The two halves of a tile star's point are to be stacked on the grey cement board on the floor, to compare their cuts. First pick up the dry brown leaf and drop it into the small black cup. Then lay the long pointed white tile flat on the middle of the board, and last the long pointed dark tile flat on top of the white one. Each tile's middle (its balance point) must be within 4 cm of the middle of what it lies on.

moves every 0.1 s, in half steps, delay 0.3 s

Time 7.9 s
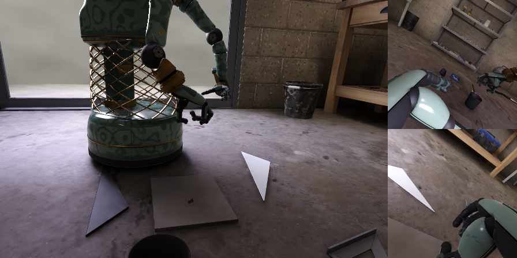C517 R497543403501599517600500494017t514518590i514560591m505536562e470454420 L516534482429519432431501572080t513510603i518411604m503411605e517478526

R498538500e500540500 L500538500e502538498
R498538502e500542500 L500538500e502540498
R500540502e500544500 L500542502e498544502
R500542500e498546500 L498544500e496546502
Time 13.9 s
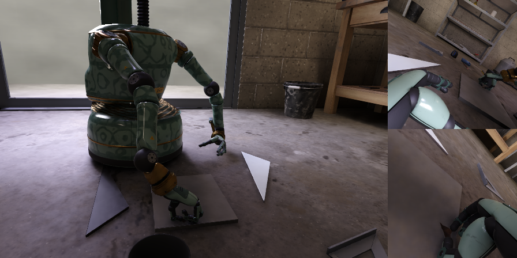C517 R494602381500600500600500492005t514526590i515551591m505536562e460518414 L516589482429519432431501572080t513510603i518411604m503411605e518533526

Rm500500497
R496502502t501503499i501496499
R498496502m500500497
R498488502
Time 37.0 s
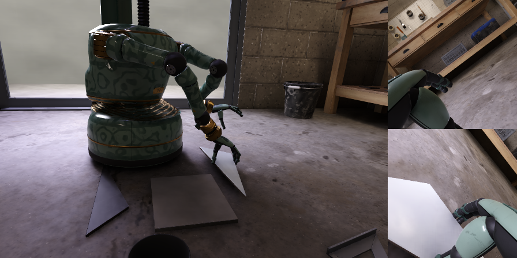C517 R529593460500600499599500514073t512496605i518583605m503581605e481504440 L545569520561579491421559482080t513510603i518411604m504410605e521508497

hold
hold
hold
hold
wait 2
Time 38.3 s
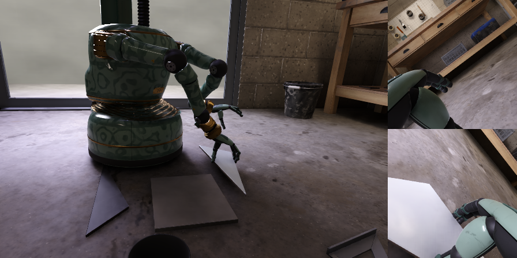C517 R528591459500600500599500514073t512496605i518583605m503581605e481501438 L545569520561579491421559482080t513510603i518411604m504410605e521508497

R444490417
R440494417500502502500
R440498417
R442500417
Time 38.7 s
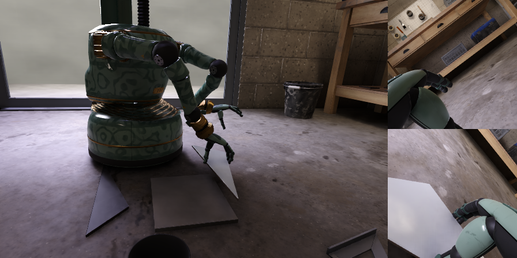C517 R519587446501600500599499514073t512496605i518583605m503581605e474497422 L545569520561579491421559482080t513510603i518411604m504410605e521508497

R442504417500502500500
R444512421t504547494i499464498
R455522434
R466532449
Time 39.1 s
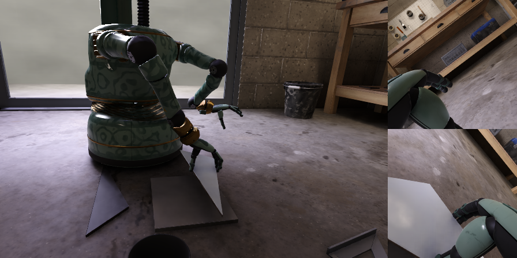C517 R505586425500600501599500513073t512496605i518583605m503581605e456496404 L545569520561579491421559482080t513510603i518411604m504410605e521508497

R480536470
R491532489
R498522498
R500514500
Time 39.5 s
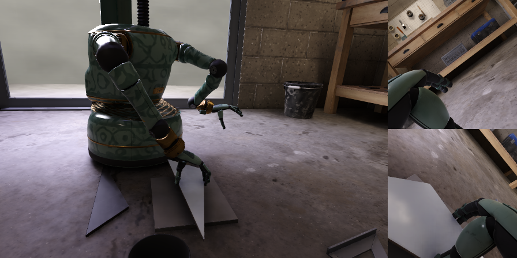C517 R496592412500600501599499512073t513496605i517583605m503581605e444504399 L545568520561579491421559482080t513510603i518411604m504410605e521508497

hold
hold
hold
hold
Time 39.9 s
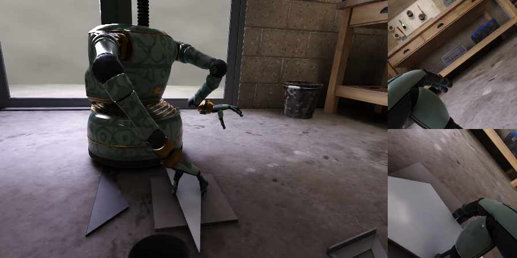C517 R495598411500600501599500512073t513496605i517583605m503581605e444508400 L545568520561579491421559482080t513510603i518411604m504410605e521508497

hold
R502496502
Rt502546494
hold
hold
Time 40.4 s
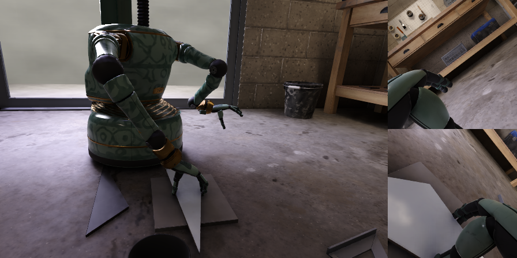C517 R495597411500600501599500512073t513496605i517583605m503581605e444508400 L545568520561579491421559482080t513510603i518411604m504410605e521508497

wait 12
Rt501546494i500463497
hold
hold
hold
hold
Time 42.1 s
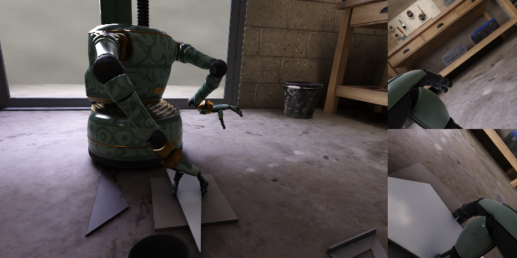C517 R495597412500600501599500512073t512496605i518583605m503581605e444508400 L545568520561579491421559482080t513510603i518411604m504410605e521508497

hold
hold
Rt505546494
hold
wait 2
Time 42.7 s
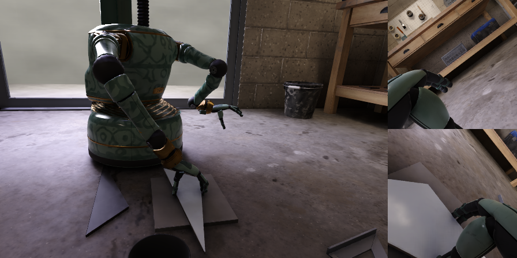C517 R495597412500600501599500512073t511496604i519582605m504581605e444508400 L545568520561579491421559482080t513510603i518411604m504410605e521508497

hold
Rt506546494i498463497
hold
hold
hold
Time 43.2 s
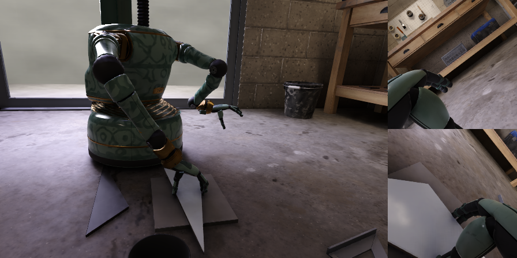C517 R495597412500600501599500512073t512496604i519582605m504581605e444508400 L545568520561579491421559482080t513510603i518411604m504410605e521508497

hold
hold
hold
hold
hold
hold
hold
Rt502546494m500488499
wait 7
Rt501546494
hold
hold
hold
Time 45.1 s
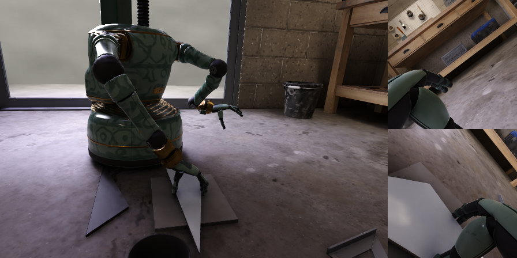C517 R495597412500600501599500512073t514496604i518582605m504581605e444508400 L545568520561579491421559482080t513510603i518411604m504410605e521508497

hold
hold
hold
R500502500t501531500i499475501m500492500
R500504500t500507501i500494501m500498500
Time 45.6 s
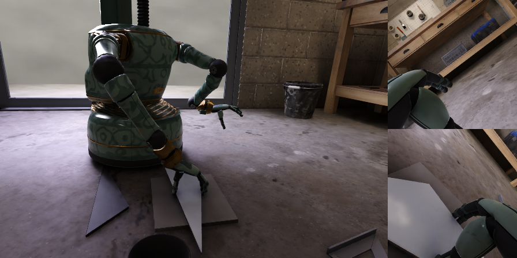C517 R495597412500600501599500512073t513496604i518582605m504581605e444508400 L545568520561579491421559482080t513510603i518411604m504410605e521508497

R500502500t500499500i500501500m500501500
Rt500498500i500502500m500503500
Rt500498500i500504500m500504500
Rt500497499i500505499m500507500
R500496502m500506500
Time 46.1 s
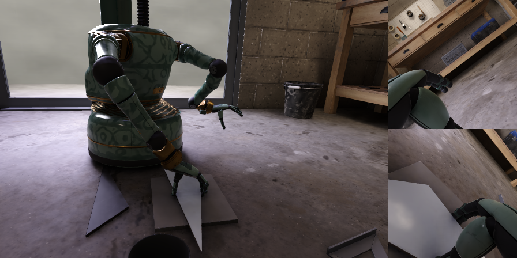C517 R495598412500600501599499512076t512493604i518583605m504581605e444509400 L545568520561579491421559482080t513510603i518411604m504410605e521508497

R500490502
R500484500
R498478500
R494470500498500500500
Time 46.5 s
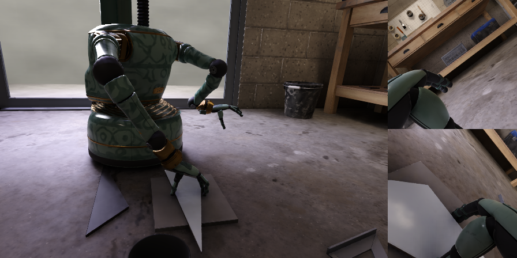C517 R495598412500600501599500512081t512490603i518589604m503588605e444509400 L545569520561579491421559482080t513510603i518411604m504410605e521508497

R484464501
R458466501494496494500
R430474500489492487500
R412484501483488483500e397502486
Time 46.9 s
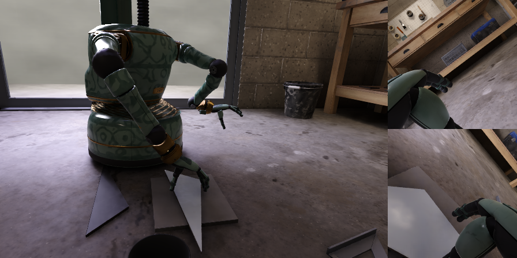C517 R494592412500600500599500512081t512489603i518589604m503590605e444501399 L545569520561579491421559482080t513510603i518411604m504410605e521508497

R406492503481486482500e388512497
R404498502483488489500e395508508
R404502500486488499500
R406504501493486507500
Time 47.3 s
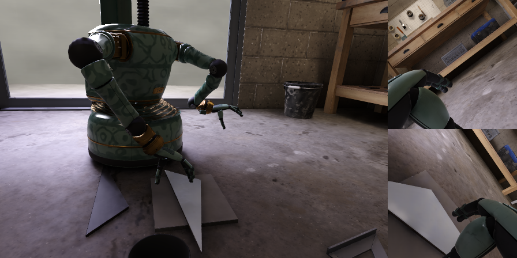C517 R479587411511599491598491519081t512489603i518589604m503590605e423500396 L545568520561579491421559482080t513510603i518411604m504410605e521508497

R412504501499486512500
R434504499503492510500
R460504497505496508500
R472504498505496508500
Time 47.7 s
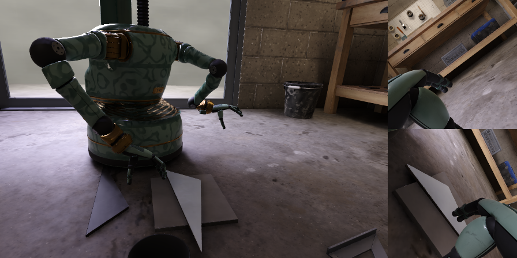C517 R461587411514598484596491528081t512489603i518589604m503590605e408500399 L545568520561579491421559482080t513510603i518411604m504410605e521508497

R474504498506496506500
R474504498506496506500
R476502498506496506500
R472504500507496507500e487500507
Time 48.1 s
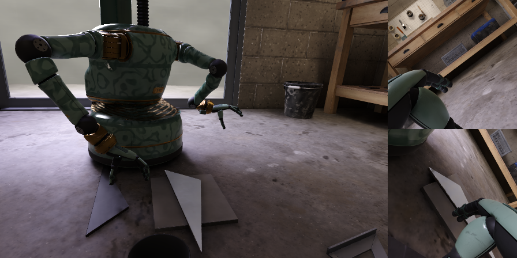C517 R449588411507599488594497533081t512489603i518589604m503590605e399498403 L545568520561579491421559482080t513510603i518411604m504410605e521508497

R456512499509496507500
R436522497513496509500
R450524502512496505500
R476526500e546508476
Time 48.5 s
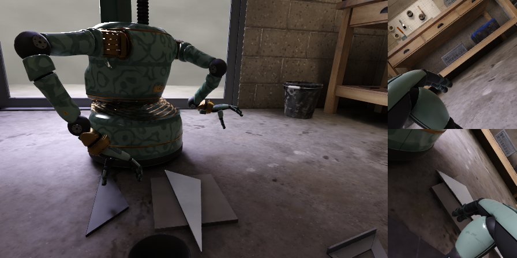C517 R444589411504600493593498536081t512489603i518589604m503590605e399497403 L545569520561579491421559482080t513510603i518411604m504410605e521508497

R492522497
hold
hold
hold
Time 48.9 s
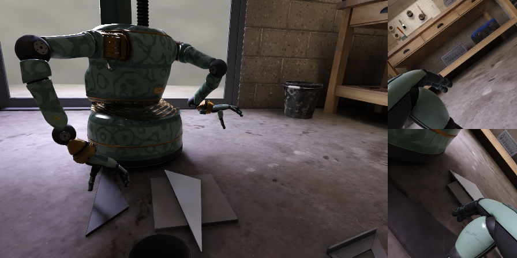C517 R434595411501600500593499537081t512489603i518589604m503590605e401499402 L545568520561579491421559482080t513510603i518411604m504410605e521508497

hold
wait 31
R498510502500500502500
R496520502
R498524502500498502500
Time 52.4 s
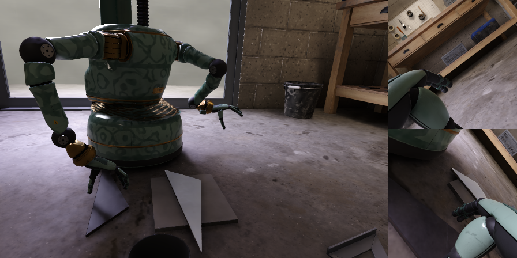C517 R434596411501600500593499537081t512489603i518589604m503590605e403500401 L545568520561579491421559482080t513510603i518411604m504410605e521508497

R500522502
R502518502
R502512500
R500510500500500500500t500509502i499493501m500495501
